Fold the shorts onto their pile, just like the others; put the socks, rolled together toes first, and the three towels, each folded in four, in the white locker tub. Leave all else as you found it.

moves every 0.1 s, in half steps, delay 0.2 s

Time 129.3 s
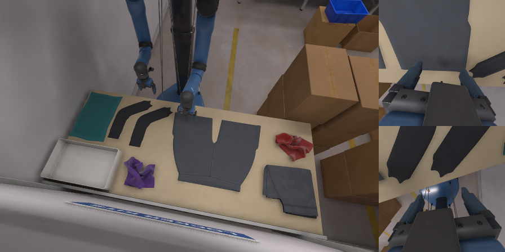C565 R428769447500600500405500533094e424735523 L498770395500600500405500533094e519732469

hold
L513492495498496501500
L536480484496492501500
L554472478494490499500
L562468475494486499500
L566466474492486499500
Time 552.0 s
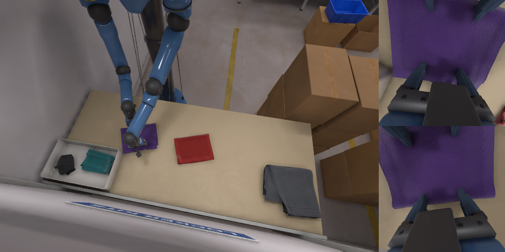C565 R410794384504598483402500479077e388743471 L417794353497599517598500521078e453706408

hold
R500504500 L498504501
hold
L501504502
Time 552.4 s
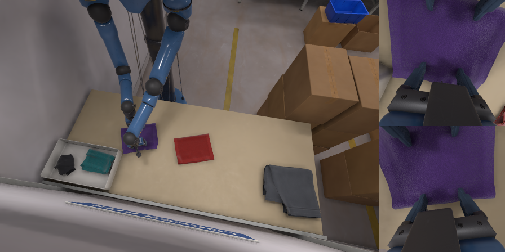C565 R410794384504598483402500479077e388743471 L417794353497599517598500521078e453706408

hold
hold
R500502500500500500493 L501504502501500502493
R500504500
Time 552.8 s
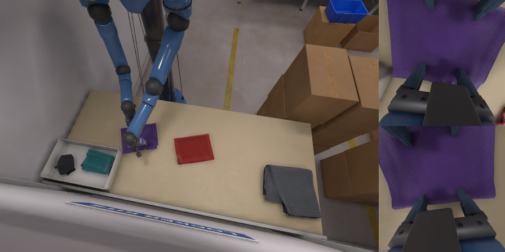C565 R410794384504598483402500479077e388743471 L417794353497599517598500521078e453706408

L501506502
R500504500500500500495 L500506503500500500493
hold
R500506500 L501506502500500500497
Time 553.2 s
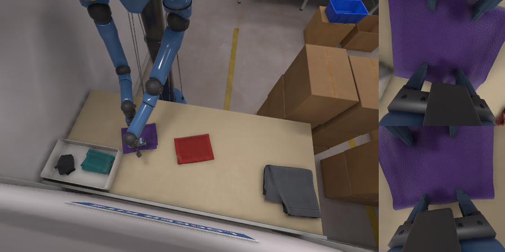C565 R410794384504598483402500479067e388743471 L417794353496598517598500521068e453706408

hold
R500504500
R500504500502500499493 L501506502502500499493
hold
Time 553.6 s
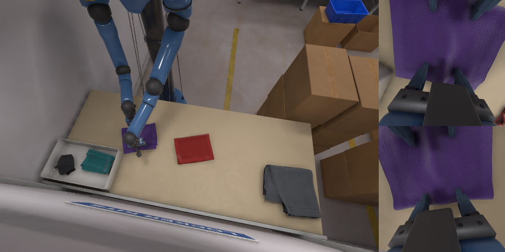C565 R410794384504598482402500479067e388743471 L417794353496599516598500521066e453707408

R500506500501500502496 L498506501501500502497
hold
R500504500500500500497 L501506502
L501506502500500500500
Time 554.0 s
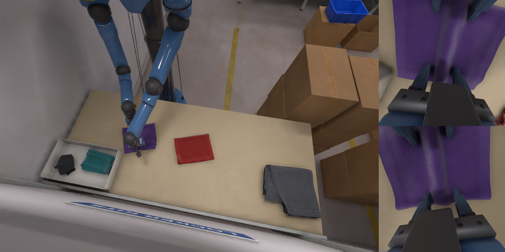C565 R410795384503598483402499479057e388743471 L416794353496598517598500521057e452705408

hold
R499506498
R499506498500500500493 L501506502500500500493
hold
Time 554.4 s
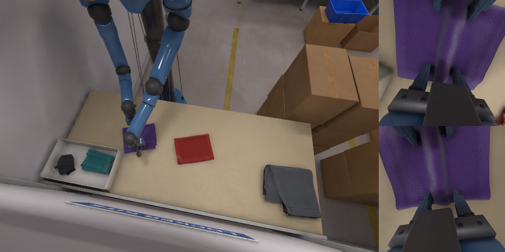C565 R410794384503598483402500479054e388743471 L417794353496599517598500521057e453706408

R498506501502500499497 L501506502500500500493
hold
L501506502503500500496
hold
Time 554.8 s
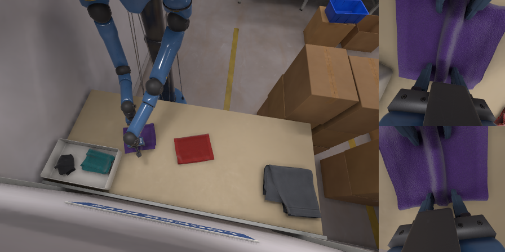C565 R410795384504598483402500479045e388743471 L417794353496599516598500521050e453707409

L498506501500500500497
hold
R500506500501500502493 L501506502500500500493
hold
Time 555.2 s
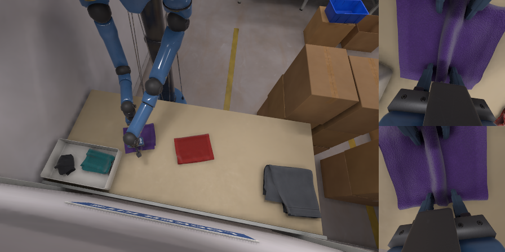C565 R410795384504598483402500479045e388743471 L416794353497599517598500521044e452705408

R500506500500500500500 L501506502500500500497
hold
hold
R498506501500500500496
